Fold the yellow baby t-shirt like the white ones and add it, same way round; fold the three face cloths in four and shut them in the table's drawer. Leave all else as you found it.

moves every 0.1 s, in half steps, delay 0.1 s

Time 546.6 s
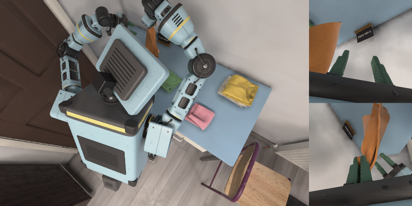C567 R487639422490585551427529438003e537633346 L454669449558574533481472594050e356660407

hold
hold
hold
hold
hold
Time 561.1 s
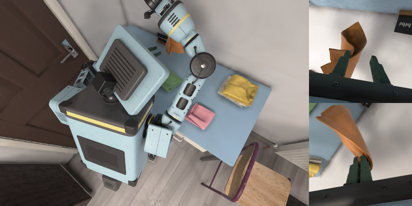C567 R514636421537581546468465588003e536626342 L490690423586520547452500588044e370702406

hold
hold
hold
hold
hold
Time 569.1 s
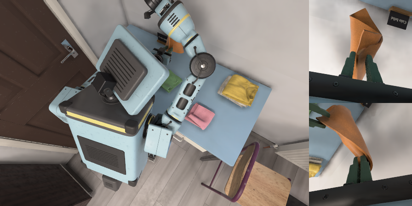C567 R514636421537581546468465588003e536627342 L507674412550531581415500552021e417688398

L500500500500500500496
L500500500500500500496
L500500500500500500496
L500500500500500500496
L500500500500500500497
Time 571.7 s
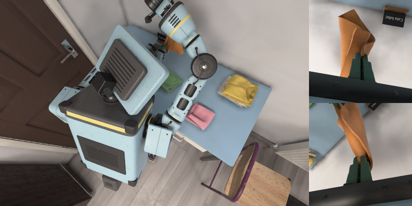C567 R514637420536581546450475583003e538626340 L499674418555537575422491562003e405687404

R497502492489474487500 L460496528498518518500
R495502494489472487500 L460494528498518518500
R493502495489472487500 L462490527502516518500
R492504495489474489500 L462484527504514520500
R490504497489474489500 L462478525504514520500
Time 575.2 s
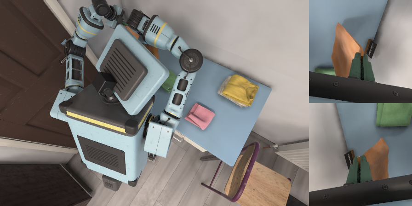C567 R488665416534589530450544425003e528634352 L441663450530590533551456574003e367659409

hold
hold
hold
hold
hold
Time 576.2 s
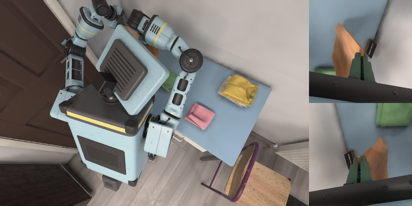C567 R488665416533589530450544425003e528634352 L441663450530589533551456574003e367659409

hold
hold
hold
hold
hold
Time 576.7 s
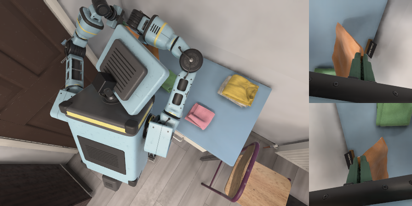C567 R488665416533589530450544425003e528634352 L441663450530589533551456574003e367659409

hold
hold
hold
hold
hold
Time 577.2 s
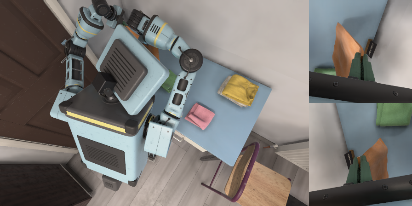C567 R488665416533589530450544425003e528634352 L441663450530589533551456574003e367659409

hold
hold
hold
hold
hold
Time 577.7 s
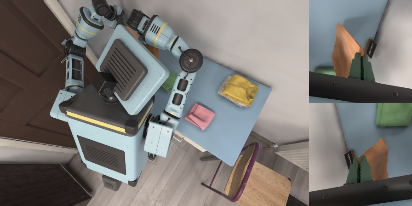C567 R488665416533589530450544425003e528634352 L441663450530589533551456574003e367659409

R504514502 L500510504
R507526505e510510501 L503522506
R511532509e510510501 L505530512
R513530513 L507528515
R518530519502498498500 L512528521
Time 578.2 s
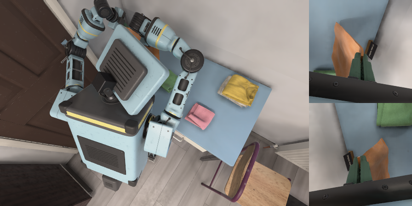C567 R489670418533589530450544425003e529635353 L442668451530590533551456574003e367661409

R522528526 L519526528504502498500
R527528534504500498500 L525528534
R530528540504500498500 L528528540504500498500
R532532541504498498500 L530532542506498497500
R532536541504500496500 L530536542506498495500e520510502
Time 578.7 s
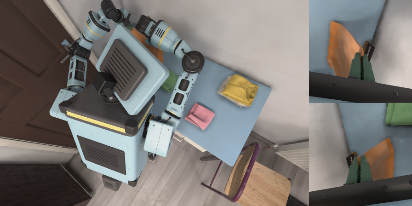C567 R496678426535588532452546426003e531641354 L448675460532588535551453572003e371665410

R532540541506500495500 L530540544
R530542542 L530542544504500498500
R532546541504498498500 L532548541506500497500
R532546541506498497500e501520508 L530548540506500497500
R530548540506500495500 L528550540506500497500
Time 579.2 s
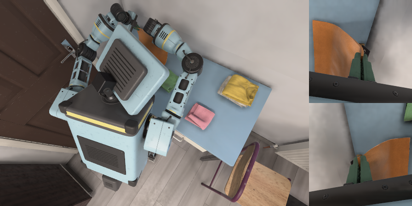C567 R504689438537586535453550427003e532648357 L456687471534586538549449571003e379669410

R528548540 L528550540506500495500
R528554540504498498500 L530552540
R527552538506498497500 L527550536504500498500
R518534522 L516532521
L505512508
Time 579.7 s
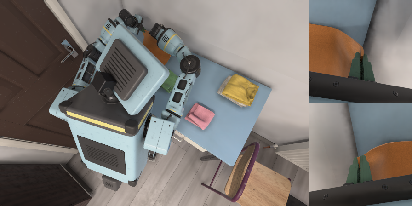C567 R512703448539584539455554429003e531655360 L464700481536584541548446569003e388674410

hold
hold
hold
hold
hold
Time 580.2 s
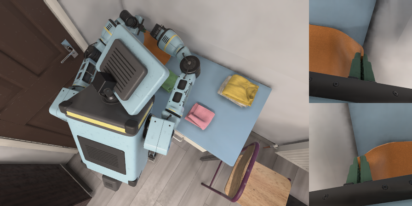C567 R512703448539583539455554429003e531656360 L464701481536584541548446569003e389675409

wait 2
R487504485502500498500 L487504487502500498500
R473508470504500498500 L475508472504500498500
R469512465504500496500 L467514467504500498500
R469514467 L471516466504500496500
R471520468502500498500e504496498 L473522468504500496500e440522499
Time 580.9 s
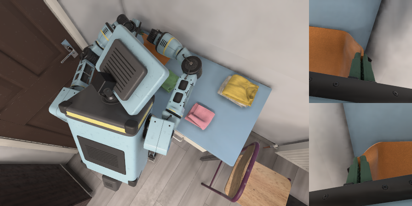C567 R507705442541582541456557430003e533656359 L459703476537582543547443568003e379679410

R471524468504500498500 L473524468504500498500
R473528468504500498500 L471528468504500498500
R473532468504500498500 L473532468
R475534470504498498500 L475536472502500498500
R477534472504498496500 L476538474504500498500
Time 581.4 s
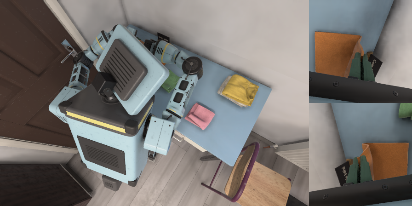C567 R499712434542579544458560432003e534657359 L452710467539580546545440566003e365686409

R478538474 L476540474504500496500
R476540476502500498500 L478544474504500496500
R480540478504500498500 L480544478504500498500
R484538481504500498500e491512507 L484542481504500498500
R489532485502500498500 L491536487
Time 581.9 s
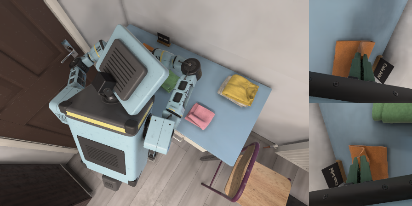C567 R493722427544577547460563434003e533662360 L446721460541577549543436564003e354694406

R491526489 L493532493
R495520492 L495524494
R498516496 L496520496
hold
R500504500
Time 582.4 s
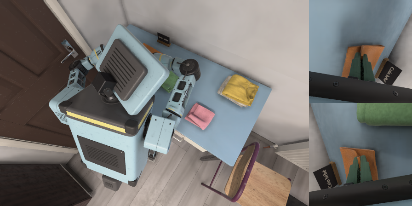C567 R492728425544576547460564434003e532664362 L444729458542576549543436563003e351698404

hold
hold
R513476515 L511474513
R525454530498500500500 L520448522498500502500
R527450532498500502500 L520446522
R520464524498500502500 L516460517498500502500
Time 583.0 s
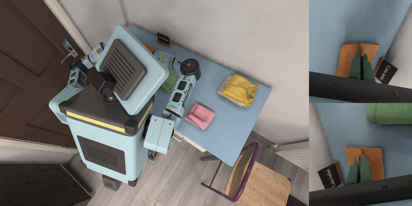C567 R494723428544577546460563434003e532663361 L446723461541577549543436564003e354695405

R512474517498500502500 L509474513498500502500
R507488507 L505486508
R502504500 L500504498e496494500
R497516494504500498500 L495518490502500498500
R491526489e496506504 L489530487504500496500
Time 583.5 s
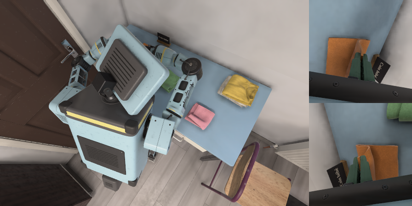C567 R497718431543578545459562433003e533661360 L448717464540578548544438565003e358691407

R489532485504500496500e492510505 L489536485
R491528489e498510502 L491532489
R493526491e498510502 L493528491502500500500
R495522492 L495524494
R495518494 L496520496
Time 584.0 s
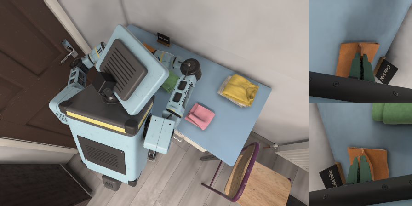C567 R495726428545576547460564435003e532663361 L446725460542576549543436563003e353696405

R498512496 L498512498
hold
hold
hold
R493500491 L498502496
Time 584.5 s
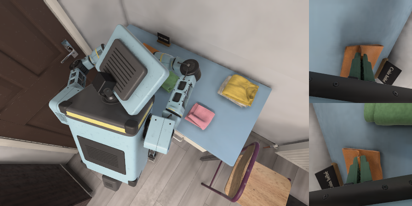C567 R494728427545576547460564434003e532665361 L445728460542576550543435563003e352697404

R486502481 L495502492
R484502477 L491502491
R484502479 L491500491
R491500487 L495500494
hold
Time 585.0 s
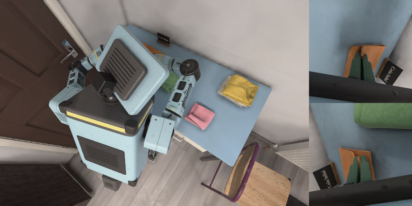C567 R491729423545576547460564434003e532665361 L444728457542576550543435563003e350697404

hold
hold
R500498504500500500510 L502496504500500500510
R503496506500500500512 L503494506500500500512
R503494506 L502494504
L502498502
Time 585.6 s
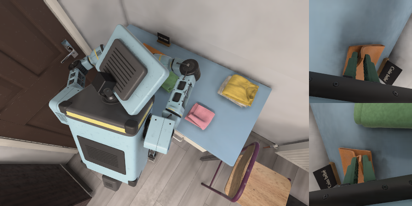C567 R491728423545576547460564434015e532665362 L444728458542576550543436563015e350697404

R500498502 L502498502
hold
R498498498 L498496498
R495494494 L495494494
R493488493 L491488491
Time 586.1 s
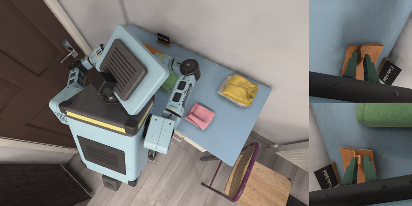C567 R491727424545576547460564434015e532664361 L444727458542576549543436563015e351697404

R491484491 L491484489
R491482491 L491482491
R493482491500500502504 L495482492498498500505
R495480490501504508500 L496482496490492501500
R499478488503508512507 L500484498480486504505
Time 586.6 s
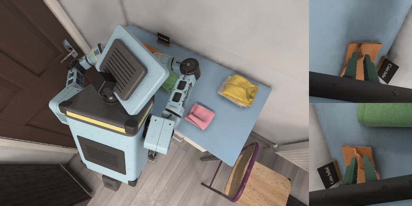C567 R489723421544576547460564434018e532662361 L442723456541576550543436564019e348695404

R503474486503510514500e519484486 L502484502476484506500e519490508
R507472485503510516505 L504484502476484506505e535478515
R512468481503508516500 L505482506476484506500
R516466478503508516504 L507480509476482506505
R520462478501510514500 L511480511476482504500
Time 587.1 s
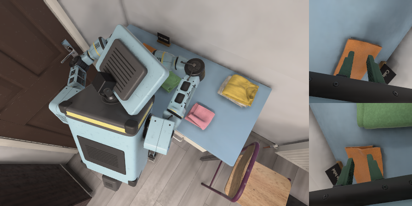C567 R490716417538580546447560440030e538659357 L443719456532587538535452580029e357690407

R518464478501510514500 L511480509478484504500
R513478487 L507486505486490503500
hold
R500500500500500500500
hold
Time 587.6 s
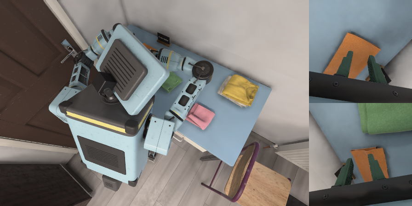C567 R494709413533583545438555444034e544657352 L445715458525593528526466590034e365686409

R502498498500502502500 L500502502500498500500
R514496481499506506500 L503502506496488498500
R527492461499512510500 L505504512490476499500
R534490453499514512500 L505504514488470497500
R534488453497514512500e541496460 L505504512486468497500
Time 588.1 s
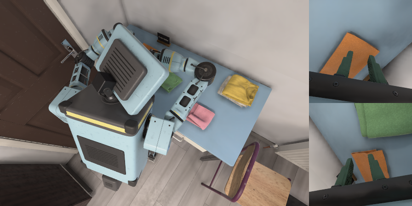C567 R497708409532584543433552447034e548657349 L445715460523594527518469593034e368685410

R532488453497514512500e538494458 L503506512486468497500
R532488453497514512500e538496456 L505506512488468499500
R534490453497516512500 L505508510488468499500
R534490453497516512500 L505510508488468497500
R532490453497514514500 L503512508486468497500
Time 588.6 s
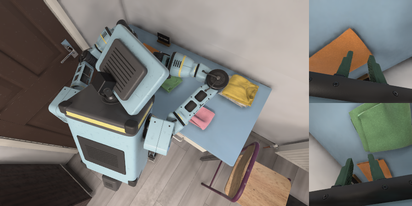C567 R506705396527588538421543456034e559656338 L446717463518596521488481597034e375684410

R532490453497514514500 L503510508486468497500
R534490453497514512500 L503510508488468497500
R534488453497514512500 L503512506488468497500
R532488453497514512500 L502512504488470499500
R532488453497516512500 L504512504486470499500
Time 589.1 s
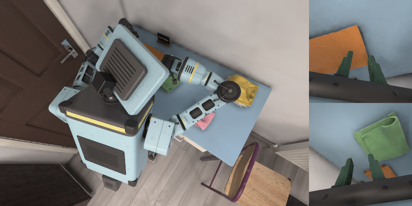C567 R515702383520592533411532466034e568658323 L447720465515598514459493591034e381684410

R532488453497516512500 L502512504486468497500
R532490455497514512500 L502514502488468497500
R532488455497514512500 L502514502488468497500
R532488453497514512500 L502514502488468497500
R532488453497514514500 L502514500488468497500
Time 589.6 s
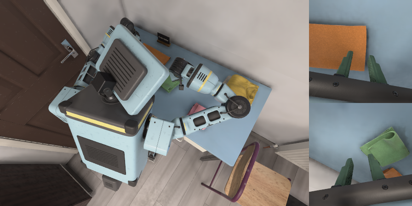C567 R524699371514595528404520479034e574661306 L448723466514599506434505575034e387685409

R530490457497514512500 L500514498488472499500
R518494474499508506500 L500516498492482499500
R505498492 L500518500
R500500500 L498520502
L500520500
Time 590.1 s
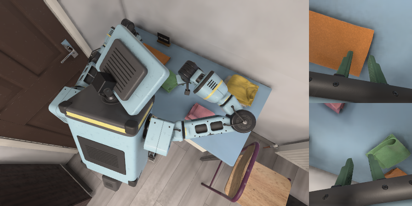C567 R530697362509596526402512487034e577663294 L448727465515599501420511559034e390686408

L502512500
hold
hold
hold
L500504500
L500506500
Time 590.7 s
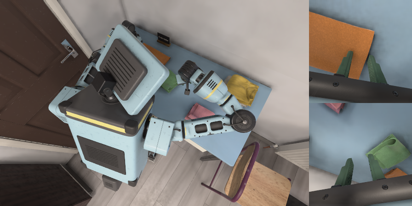C567 R530697362509596526402512487034e577663294 L448730465515599501421511560034e390687408

hold
hold
hold
L500502500
L500506500
L500508500
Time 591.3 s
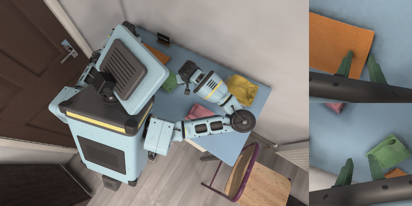C567 R530697362509596526402512487034e577663294 L448731465515599501421511560034e390688408

L500508500
L502508500
L502510500
L502510500
hold
hold
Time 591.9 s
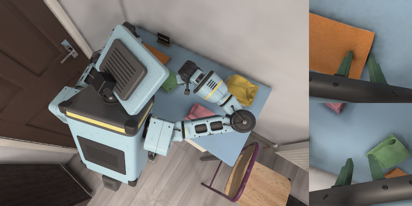C567 R530696362509596526402512487034e577663294 L448733465515599501421511560034e390688408

L502508500500500500496
L504508498
L506508497500500502495
L506508495
L504510496500500500496
L504510496
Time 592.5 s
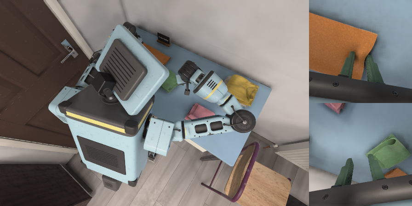C567 R530696362509596526402512487034e577663294 L449732465514599501421511560025e391688408

L504510498498500500496
L506510497
L504510498500500502496
L504508498
L504510498500500502496
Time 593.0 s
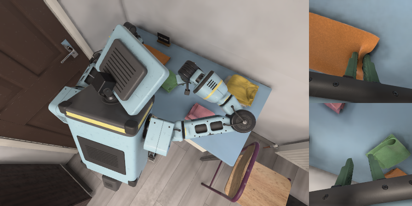C567 R530696362509596526402512487034e577663294 L450732464515599500421512560014e391689408

hold
L504510498500500500497
hold
L502510498500500500497
hold
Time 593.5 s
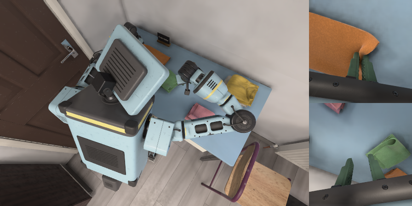C567 R530696362509596526402512487034e577663294 L451732464515599501421511560008e391689408

L500510500
hold
hold
L500508500498500502506
hold
hold
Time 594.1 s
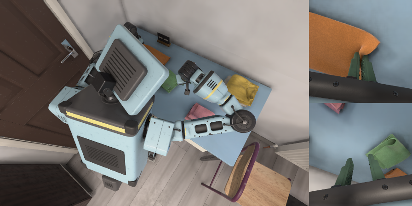C567 R530696362509596526402512487034e577663294 L451732464514599500421511560006e391689408

hold
L500510500500500500500
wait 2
L500492498504500502500
L500480496506498503500
L504466496508498505500
L507454493508498505500
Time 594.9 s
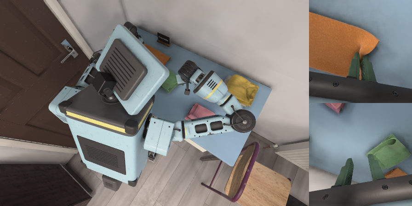C567 R530697362509596526402512487034e577663294 L451730463513599503420509560006e390689408

L515440487510500505500
L524434478511500507500
L535436469511500509500
L541446466511500509500
L528468477
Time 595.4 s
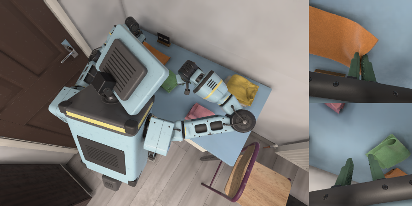C567 R530696362509596526402512487034e577663294 L456715459507599513420498560006e393682408

L511488493
hold
L500500500500500500500
hold
hold
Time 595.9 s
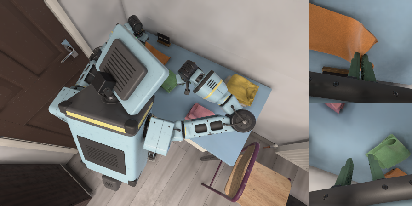C567 R530697362509596526402512487034e577663294 L460711456505599515420495559005e396680408

hold
L504498498500500502500
L524488480507500505500
L551476459511500511500
L566478448515500513500
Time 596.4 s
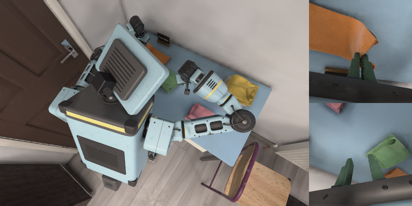C567 R530696362509596526402512487034e577663294 L463709453502598518420491559005e398679407

L567488446515500513506e556480479
L565504446513502513500
L564516448513502513500
L562532450513500513500
L554538457513500511500
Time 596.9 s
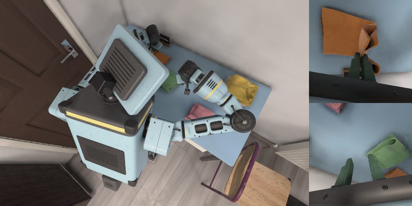C567 R530697362509596526402512487034e577663294 L481709439490595531423473557005e413676401

L532526475509500507500
hold
L500500500
hold
hold
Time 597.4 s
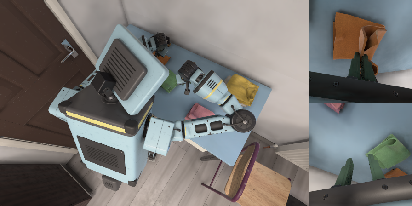C567 R530696362509596526402512487034e577663294 L487714434486592536424467556005e421678396

hold
hold
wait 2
L511514491502500502500
L521528482504502504500
L524534480507502505500
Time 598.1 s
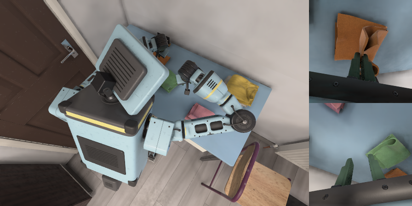C567 R530696362509596526402512487034e577663294 L488716433486592536424466556005e422678395

L521532484507500505500
L513526491504500504500
L508514495
L502504498
hold
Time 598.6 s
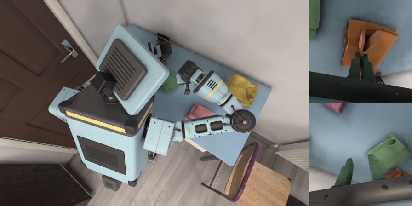C567 R530697362509596526402512487034e577663294 L492722430483590540426462555005e427681392

hold
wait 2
L504502498500500496500
L508502495499500492500
L508504495497502488500
L508506495497502488500
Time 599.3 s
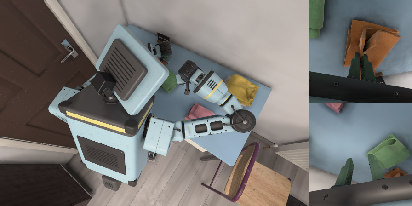C567 R530697362509596526402512487034e577663294 L493722429487591539424465555005e426682392

L510508495497502488500
L512508495497502488500
L508508495499500488500
L508508495499500490500
L508510495499502492500
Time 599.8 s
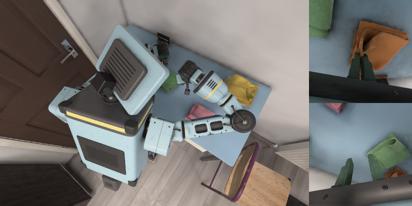C567 R530697362509596526402512487034e577663294 L496724428498593537422475557005e423685394

L508512495499502492500
Le493500507
hold
L500500500
hold
